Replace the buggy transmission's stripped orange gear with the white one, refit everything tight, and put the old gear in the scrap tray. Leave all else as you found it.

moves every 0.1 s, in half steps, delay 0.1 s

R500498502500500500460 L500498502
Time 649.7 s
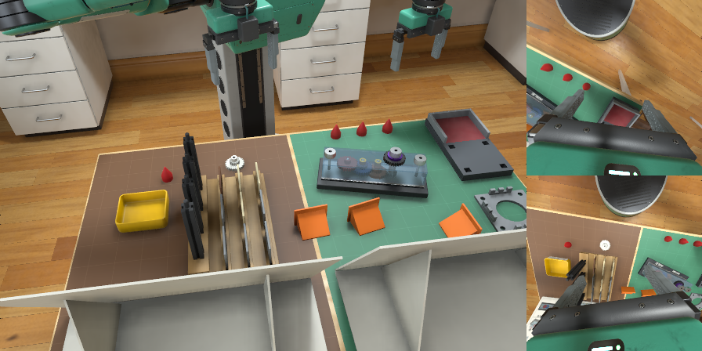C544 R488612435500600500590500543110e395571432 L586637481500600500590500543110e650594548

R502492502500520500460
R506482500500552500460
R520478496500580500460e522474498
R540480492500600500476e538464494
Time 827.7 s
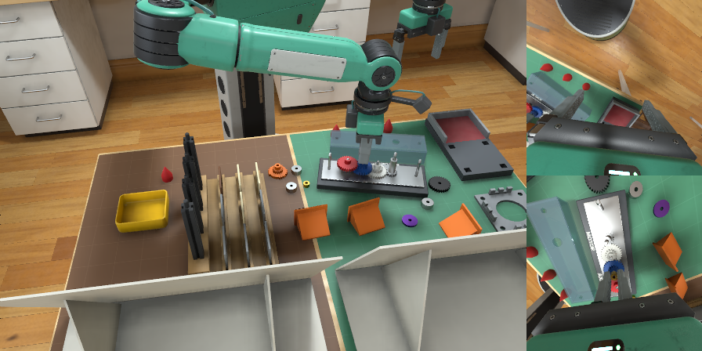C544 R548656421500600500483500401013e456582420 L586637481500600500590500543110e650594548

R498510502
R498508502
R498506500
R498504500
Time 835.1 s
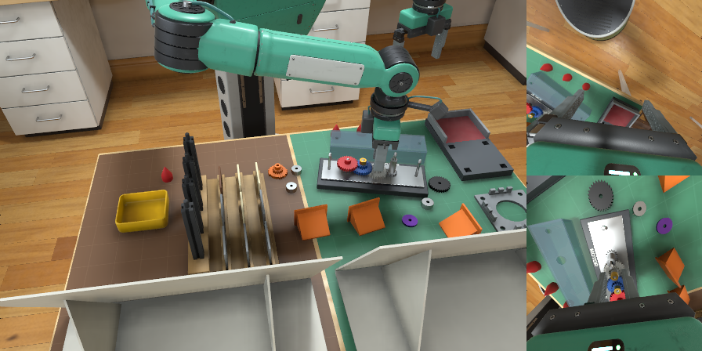C544 R556659419500600500483500402028e464585421 L586637481500600500590500543110e650594548

R500474510500500500540
R502464528500500500540
R508472554500500500536e512480506
R514494580e522488508
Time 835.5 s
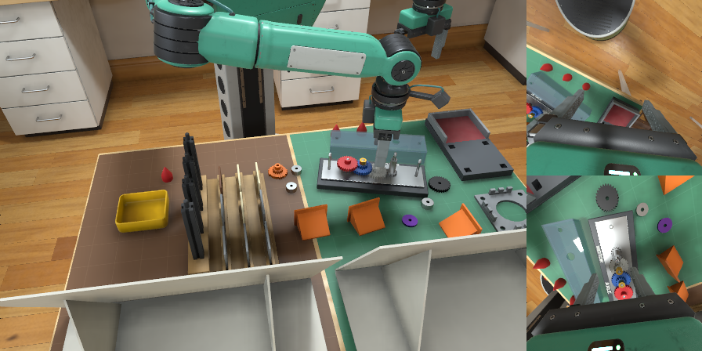C544 R556654423500600500483500402070e464583422 L586637481500600500590500543110e650594548

R516516588500498500500e532496510
R514524576e528506508
R508522554
R502522532
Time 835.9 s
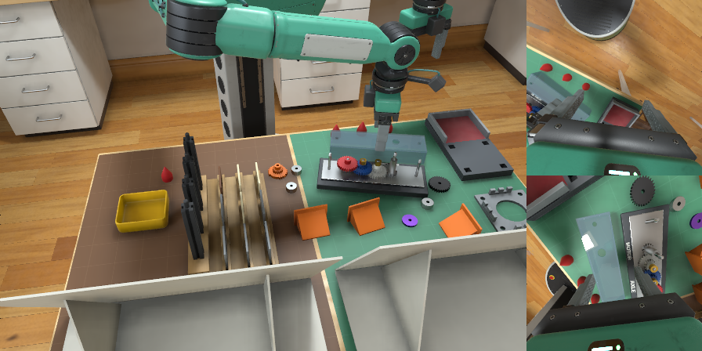C544 R560657439500600499483499401074e469581424 L587637481500600500590500543110e650594548

R500516514
R498508504
hold
hold
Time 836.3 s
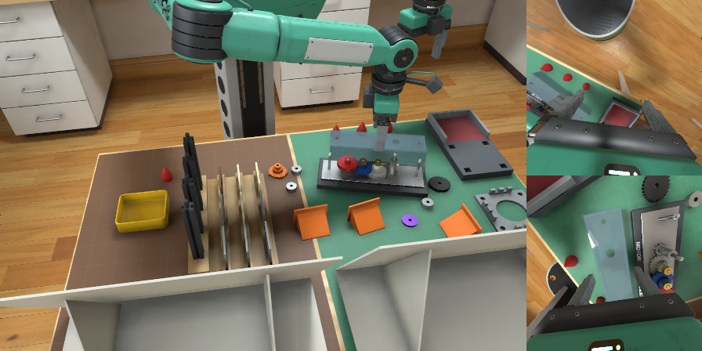C544 R560660442500600500483500401074e471582424 L586637481500600500590500543110e650594548

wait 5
R498506500
R498512500
R498520500
R498520500
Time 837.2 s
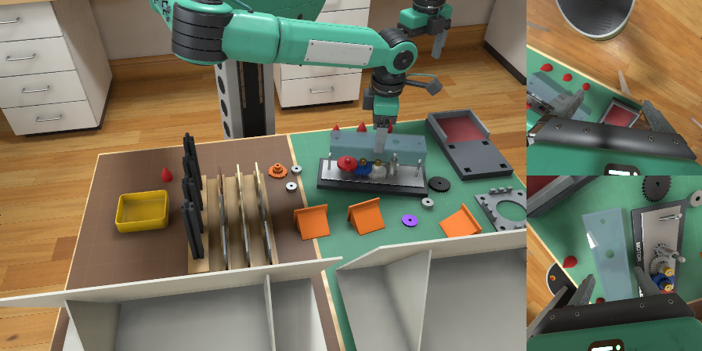C544 R560661442500600500483500401074e471583424 L586637481500600500590500543110e650594548

R498518500500498500500
R498510502
R498506502
hold
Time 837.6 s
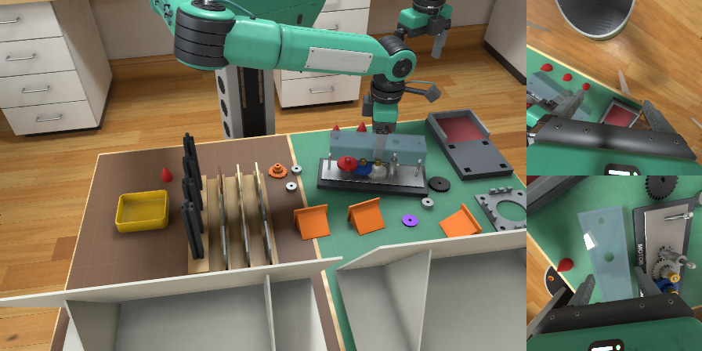C544 R560665442500600500484500401074e472585424 L586637481500600500590500543110e650594548

R498500500
R498498500500500500460
R498498500500500500460
R498498502500500498460
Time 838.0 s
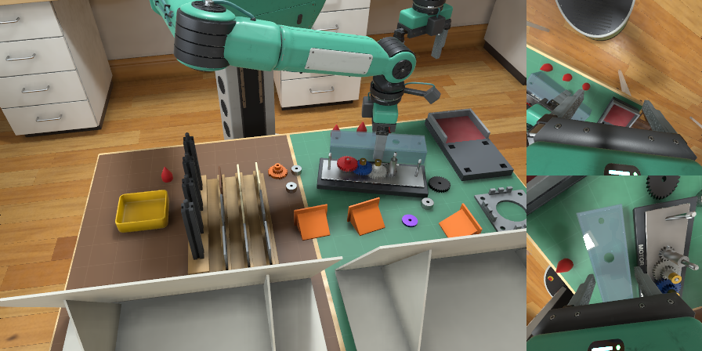C544 R560666442500600500484500401064e472586424 L586637481500600500590500543110e650594548

R498498502500500498490
R498498502500500500490
R498492500500500500490
R498480500
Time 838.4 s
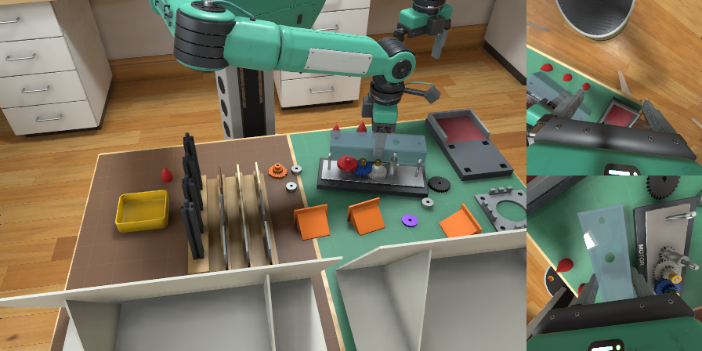C544 R560666442500600500484500401057e472586424 L586637481500600500590500543110e650594548

R494460492
R492442482
R488420468500502500500
R484408458
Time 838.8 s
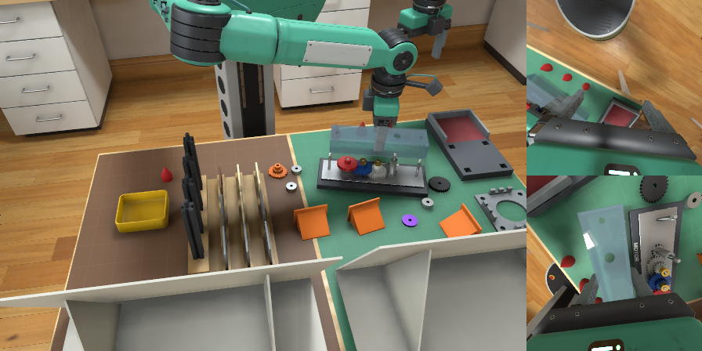C544 R560659440500600500485500401057e470582423 L586637481500600500590500543110e650594548

R478410442
R476426432
R476462434500502500500
R480496442
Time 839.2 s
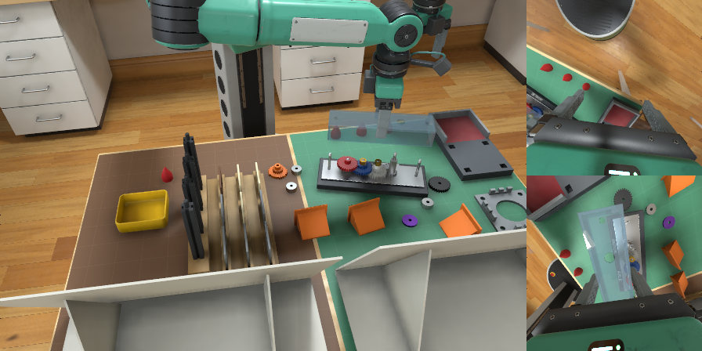C544 R556641429500600500484500401057e463575423 L586636481500600500590500543110e650594548

R486516462
R492518480
R496512496
hold
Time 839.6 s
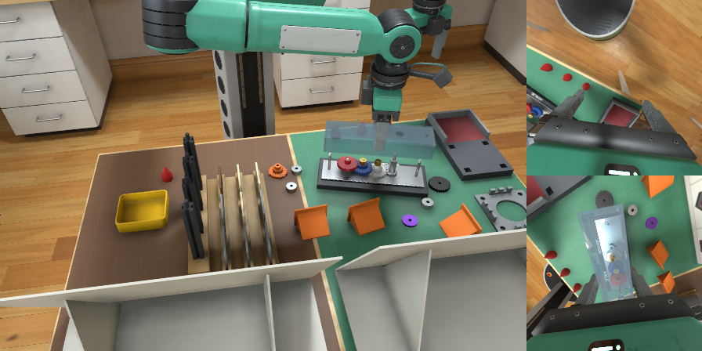C544 R553643420500600500483500401057e460577422 L586637481500600500590500543110e650594548

hold
hold
R496504500
R496514500
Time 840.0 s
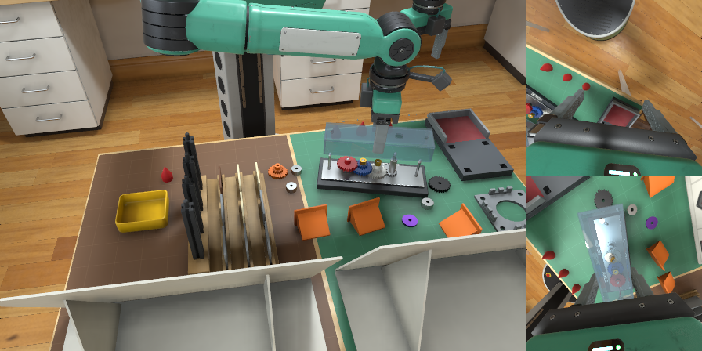C544 R553644420500600500483500401057e460577422 L586637481500600500590500543110e650594548

R498528502
R498536502e510512500
R498540502e506518498
R498536500e508520498
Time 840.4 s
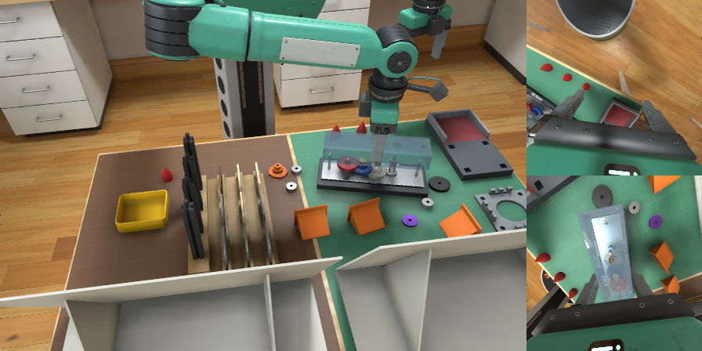C544 R553650420500600500483500401057e461579422 L586637481500600500590500543110e650594548

R496532500
R496522502
R498512502
R498508502
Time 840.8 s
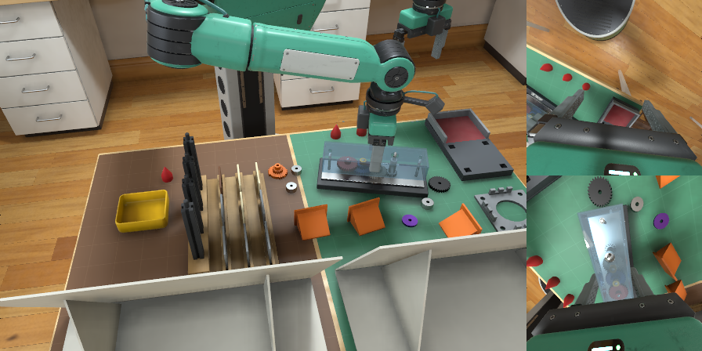C544 R553656420500600500483500401057e461582421 L586637481500600500590500543110e650594548

R498506500
R498508500
R498508500
R498508502
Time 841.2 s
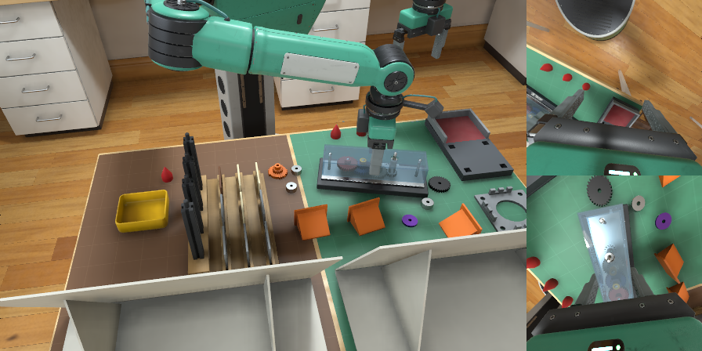C544 R553659420500600500483500401057e462584421 L586637481500600500590500543110e650594548

R496506502
R496504502
R498502500
hold
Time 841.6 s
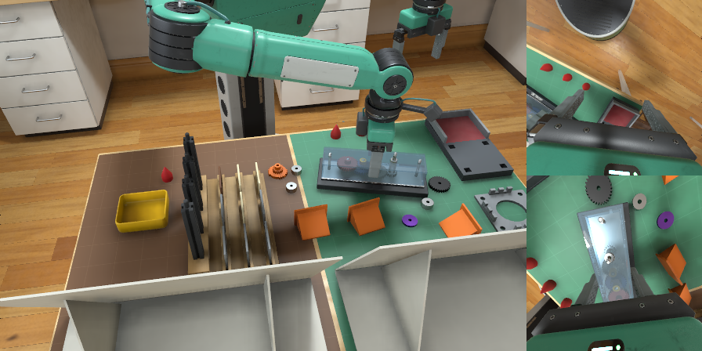C544 R553660420500600500483500401057e462585421 L586637481500600500590500543110e650594548

hold
hold
R498500502498500498517
hold
hold
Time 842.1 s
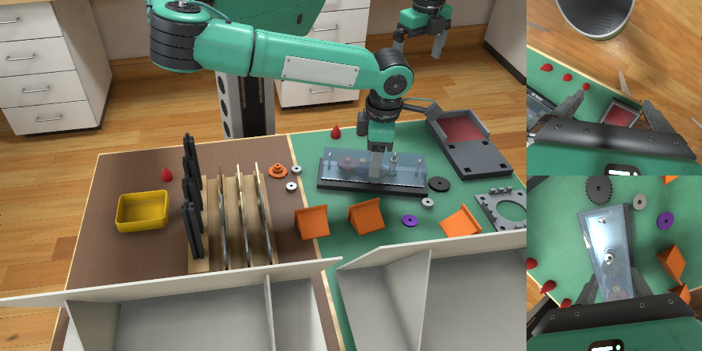C544 R553660420500600500483500401068e462585421 L586637481500600500590500543110e650594548

R498498500500500500500
R496494500
R498486500
R498474502
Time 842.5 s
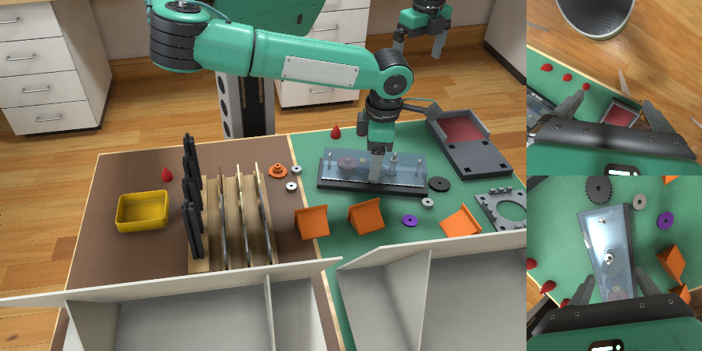C544 R553660420500600500483500401074e462584421 L586637481500600500590500543110e650594548

R498464502
R486460500500500500464
R468458496
R438468492
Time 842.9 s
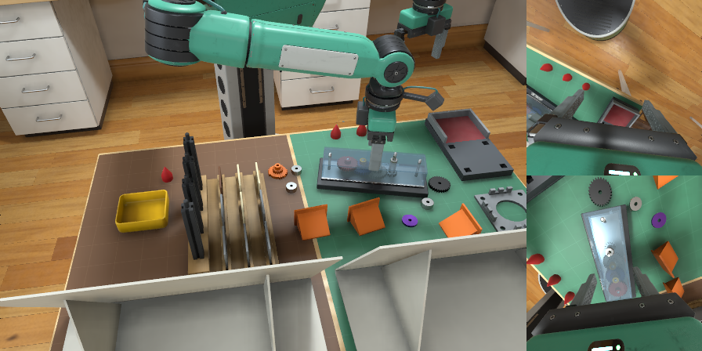C544 R552653419500600499483499401058e461581421 L586637481500600500590500543110e650594548

R408484490
R388502488
R382506486
R388518486e398504502
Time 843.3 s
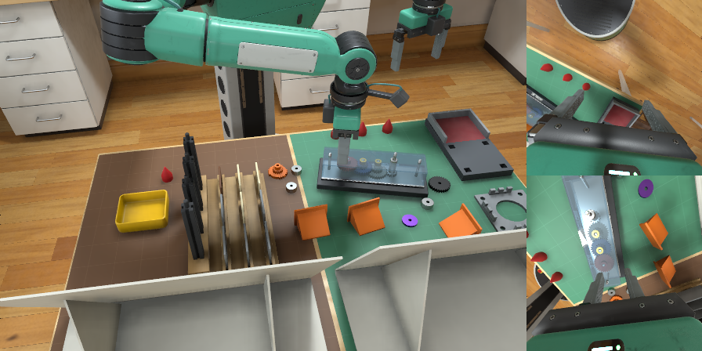C544 R533651417500600499483499401038e444579419 L586637481500600500590500543110e650594548

R400538488
R418554492
R438560494
R460552496
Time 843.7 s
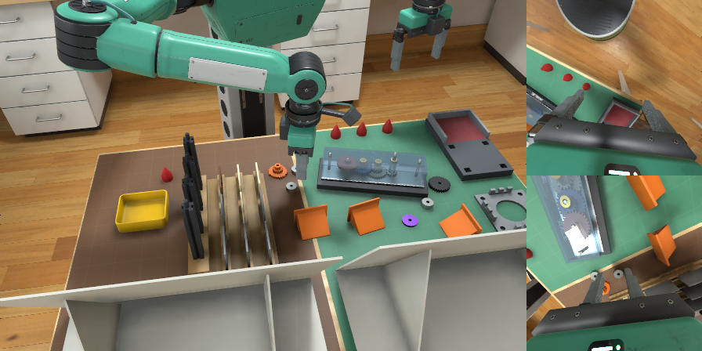C544 R514659414500600499483499401038e424582420 L586636481500600500590500543110e650595548

R478538500
R488522502
hold
R498500500
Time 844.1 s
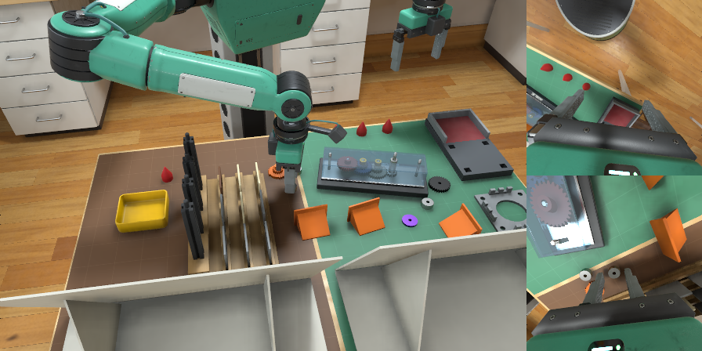C544 R509667414500600499483499401038e420586420 L586637481500600500590500543110e650595548

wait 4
R500498502
hold
R500498502
hold
hold
R500506502
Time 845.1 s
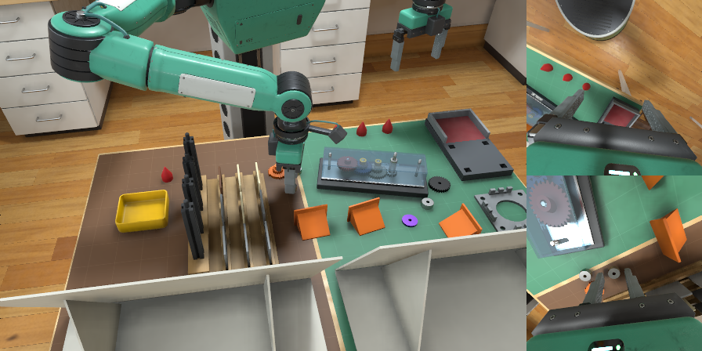C544 R509667414500600499483499401038e420586420 L586637481500600500590500543110e650595548

R500514502
R500516502
R500512502
R498506502
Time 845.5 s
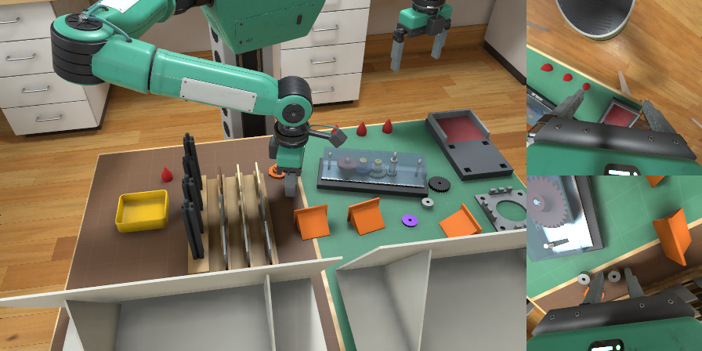C544 R510669414500600499483499401038e420587420 L586637481500600500590500543110e650595548

R498502502500500498462
hold
R500500500500500500500
hold
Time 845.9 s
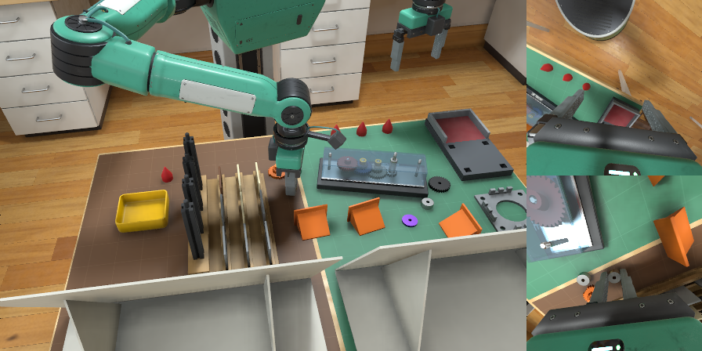C544 R510670414501600500483500401023e420588420 L586636481500600500590500543110e650595548

R500498502
R498494502
R498488502500496500500
R500478502500470500500
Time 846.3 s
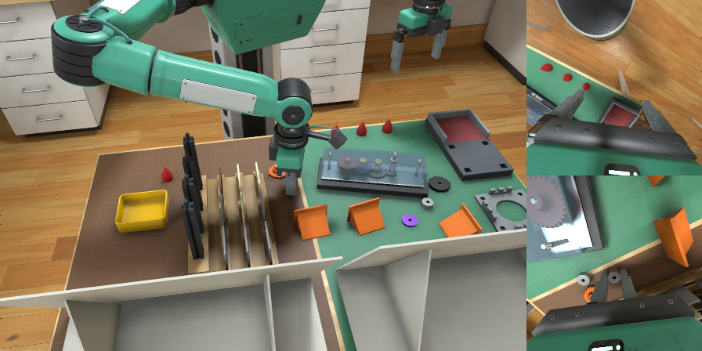C544 R510670414500600500483500401023e420588420 L586637481500600500590500543110e650595548

R504468504500440500500e506486500
R508458506500414500500e508482500
R512450506500400500500e510480500
R516448510500396500500e514484500
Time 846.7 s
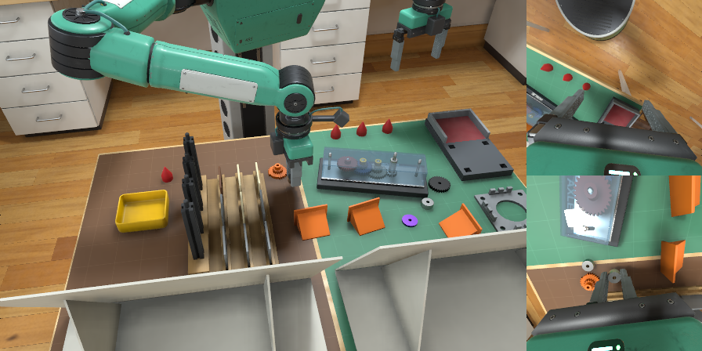C544 R511663415500600499530499405023e420585420 L586636481500600500590500543110e650594548

R522450512500396500500e518482500
R530456516500394500500e528484498
R538462518500392500500
R542466520500392500500
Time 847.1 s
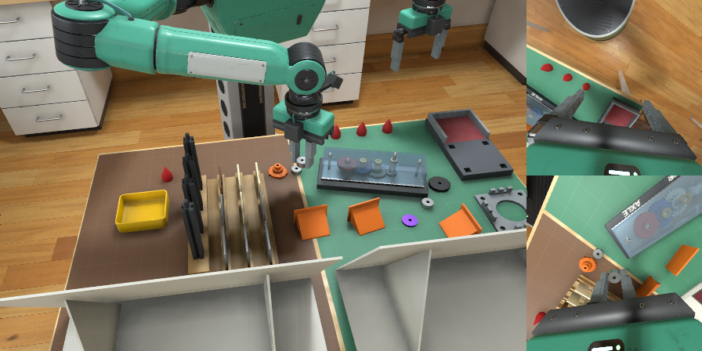C544 R516653417500600499587499451023e424581420 L586636481500600500590500543110e650595548

R542472520500392500500
R544482522500392500500
R544496524500394500500e550504496
R536510520500394500500e542510496
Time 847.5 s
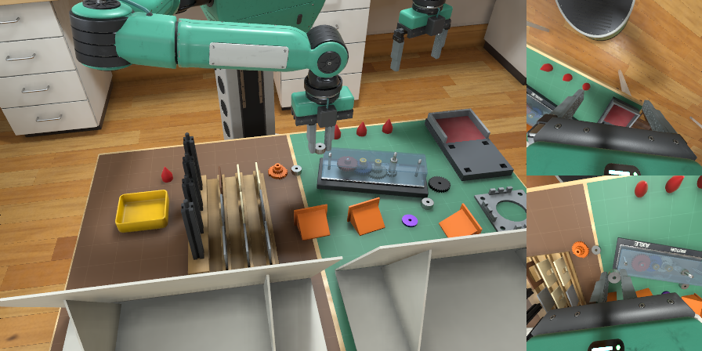C544 R526649421500600500597500526023e432581419 L586637481500600500590500543110e650594548

R526514514500396500500e530518496
R512516508500404500500e520516498
R504512504500420500500e510514498
R500506502500454500500
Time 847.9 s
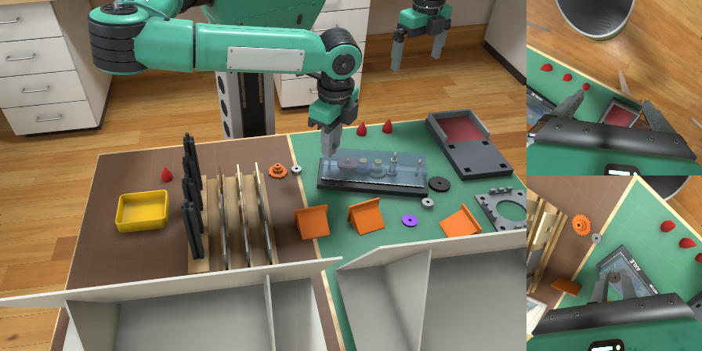C544 R530652424500600500556500583023e438583419 L586637481500600500590500543110e650594548

hold
hold
R498498502500500500500
R498498500500498500500
R498500500500488500500
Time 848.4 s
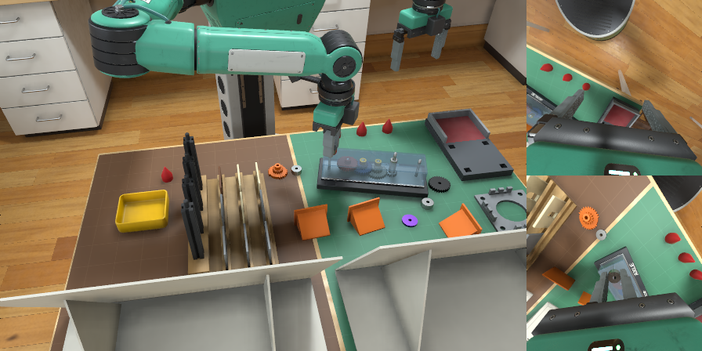C544 R531653424500600500545500590023e438584418 L586637481500600500590500543110e650594548

R496502500500480500500
R496504500500474500500
R498504500500474498500
R498504502500484498500
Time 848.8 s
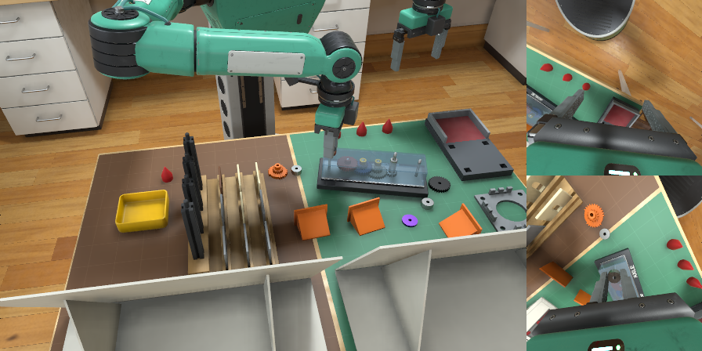C544 R530653423500600500533500594023e438585418 L586637481500600500590500543110e650594548

R498506502498502500500
R498504500500542500500
R498502500500582500500e504496500
R498502500500606500500
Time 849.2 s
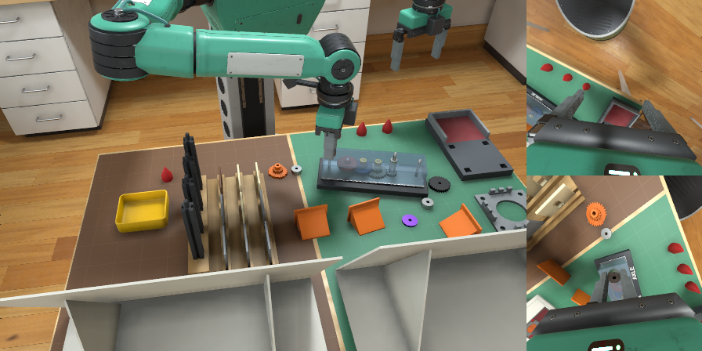C544 R530654423500600500537500593023e438586418 L586636481500600500590500543110e650594548

R498502500500612500500
R498502500500610500500e508492502
R498502500500610500500
R498502500500610500500
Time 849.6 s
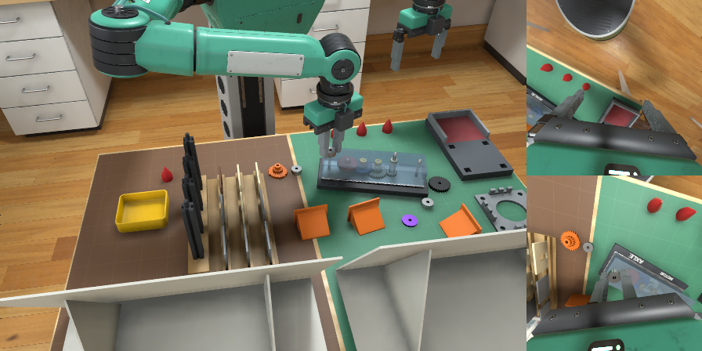C544 R530654424500600500591500542023e438584418 L586637481500600500590500543110e650594548

R498502500500610500500
R498502500500610500500
R498502500500612500500e504494500
R498502500500612500500
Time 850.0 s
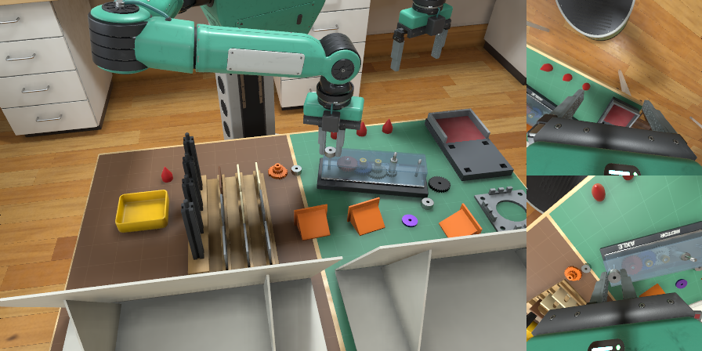C544 R531654424501600500594499466023e438583419 L586636481500600500590500543110e650594548

R498502500500610500500
R496502500500610500500e506492502
R496502500500610500500
R496502500500610500500
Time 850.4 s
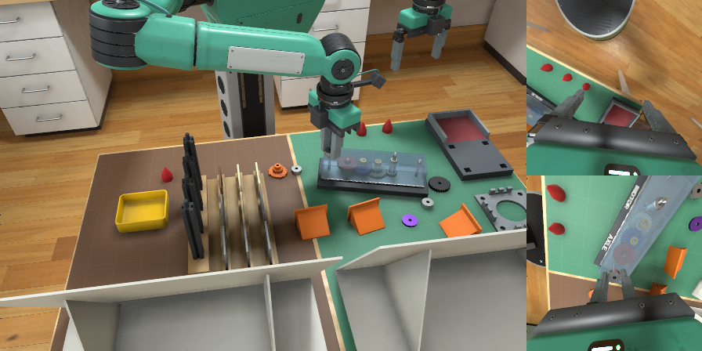C544 R531654423501600499541499409023e439580419 L586637481500600500590500543110e650594548

R496502500500610500500e506490502
R496500500500610500500
R496500500500608500500
R496500502502608500500e506490502
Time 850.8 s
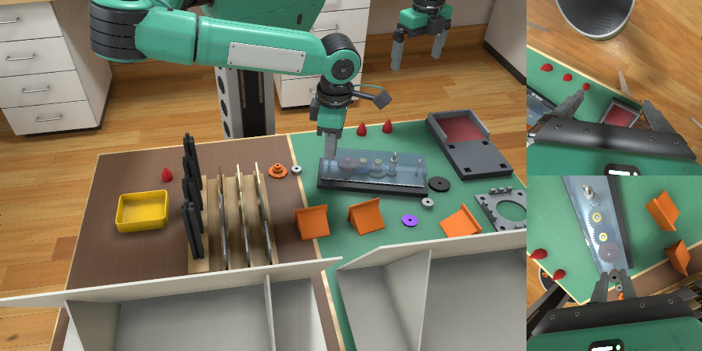C544 R531654423501600499464499407023e439578419 L586637481500600500590500543110e650594548

R496500502500610500500
R496500502500610500500
R498500502500610500500
R498500502500608500500e508488502
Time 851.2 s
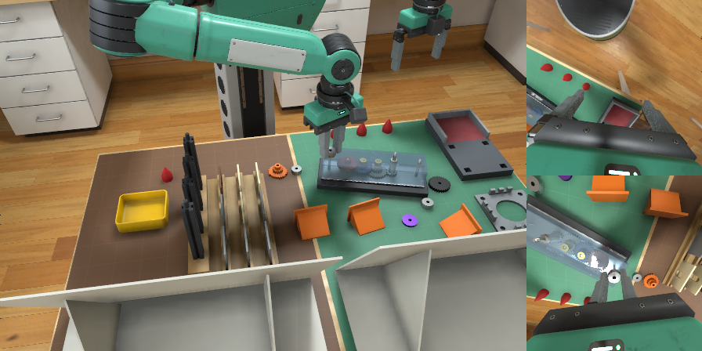C544 R531654423500600499409500459023e440575420 L586637481500600500590500543110e650594548

R498500502500610500500
R498500502500608500500
R498500502500610500500e506486504
R498500502500610500500
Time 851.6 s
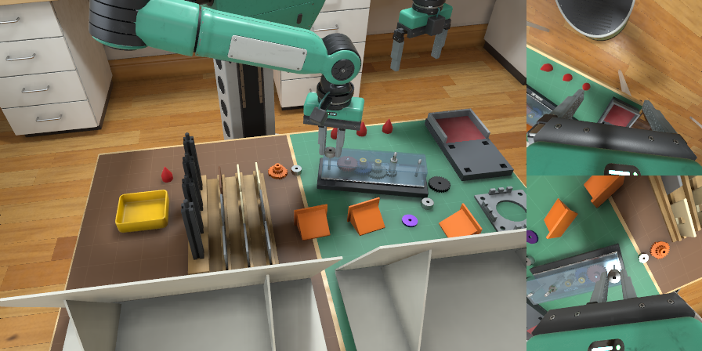C544 R530654423500600499406500535023e441573420 L586637481500600500590500543110e650594548

R498500502500602500500
R498500502500564500500
R498500502500526500500
hold
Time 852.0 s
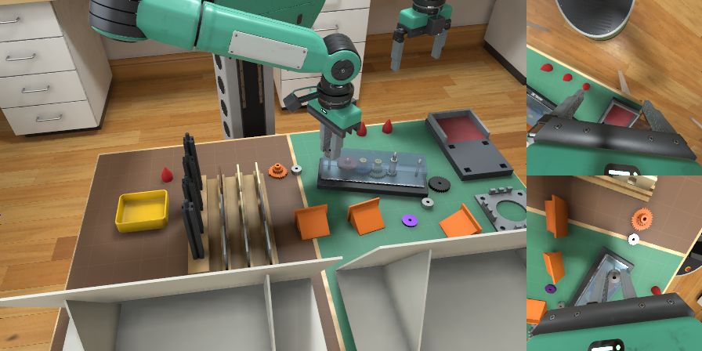C544 R530654423500600500448500586023e442570421 L586637481500600500590500543110e650594548

hold
R498500500500494500525
R498500502500480500500
R498500502500444500500e500508498
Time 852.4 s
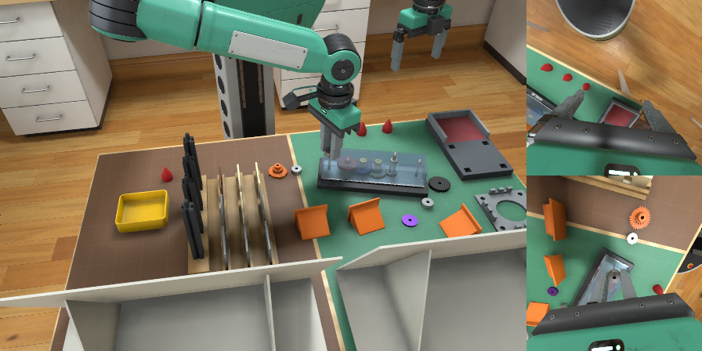C544 R530654423500600500449500586023e442570421 L586637481500600500590500543110e650594548

R498498500500408498500
R498498500500388498500
R498498500500384500500
R500498502500382500500e502514496
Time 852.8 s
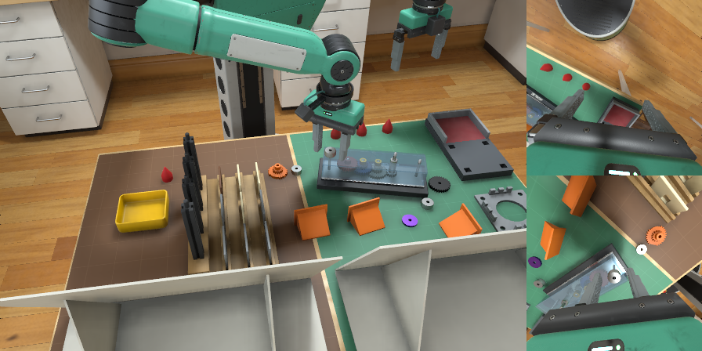C544 R530654423501600500411501546048e441572421 L586637481500600500590500543110e650594548

R500498502500382500500
R498498502500384500500
R498498502500382500500
R498498500500384500500
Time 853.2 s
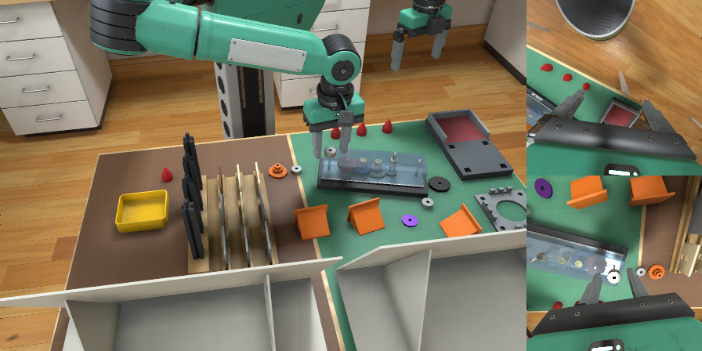C544 R530654423500600500407500464048e440575420 L586637481500600500590500543110e650594548

R498498500500384500500e500512498
R498500502500384500500
R498498502500384498500
R498498502500384498500
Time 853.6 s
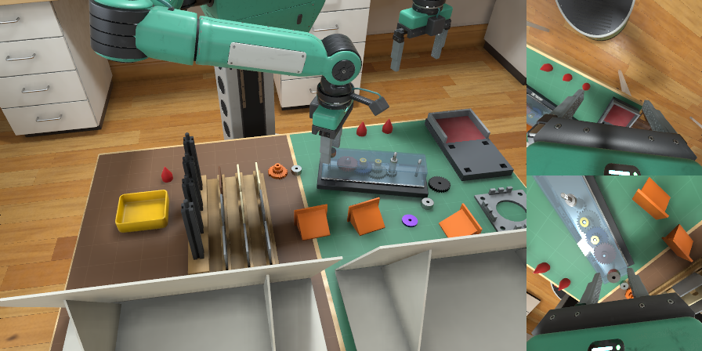C544 R530654423500600500464500407048e440578419 L586637481500600500590500543110e650594548

R498498500500384500500e500510498
R498500502500382500500
R500498502500384500500
R498498502500382500500
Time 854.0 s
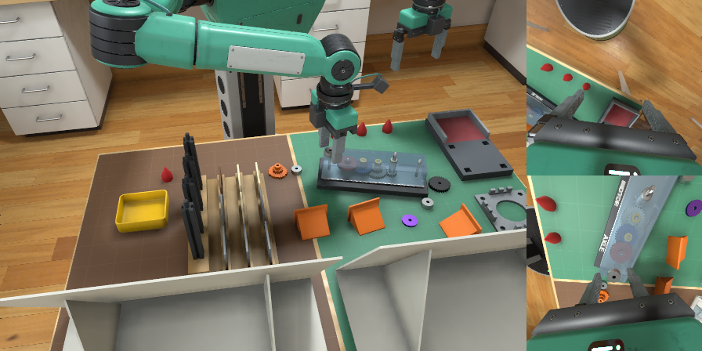C544 R530654423500600500545500411048e439581419 L586636481500600500590500543110e650594548

R498498500500382500500e502506500
R498500500500384500500
R500498502500384500500
R498498502500384500500
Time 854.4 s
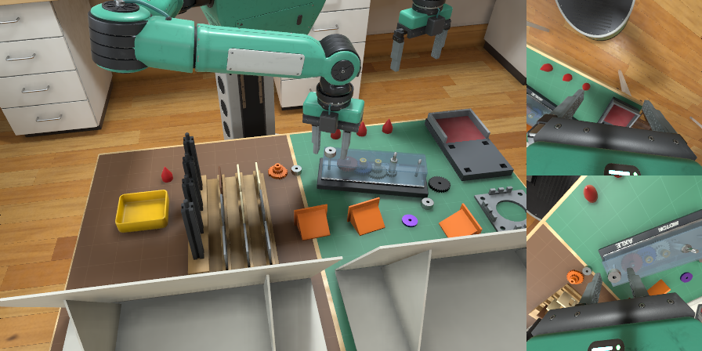C544 R530654423500600500597500475048e438582419 L586637481500600500590500543110e650595548

R498498500500384500500e500510498
R498500500500384500500
R498498502500384500500
R498498502500384500500e502504500
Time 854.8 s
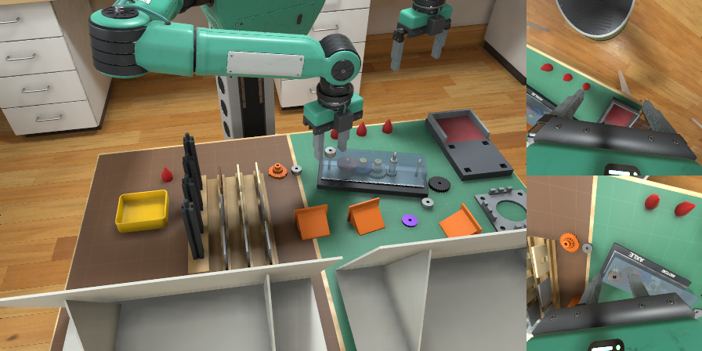C544 R530654423500600500584500555048e438585418 L586636481500600500590500543110e650594548

R498498502500394500460
R498498502500436500460
R498498502500490500460
R498498500498550500476
